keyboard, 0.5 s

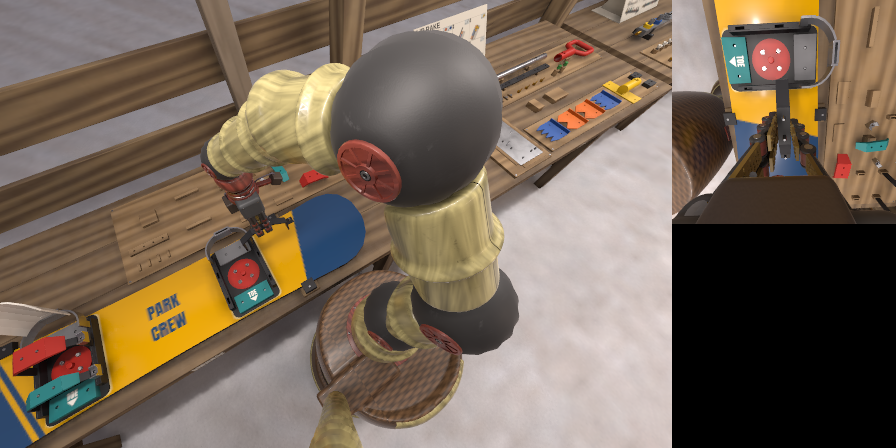R -207 661 355, 0 100 2, -52 -1 85, 18. Base. Camera 865, 0 88 48, 100 0 0

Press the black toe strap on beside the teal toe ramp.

> a38 r10 s103 x18
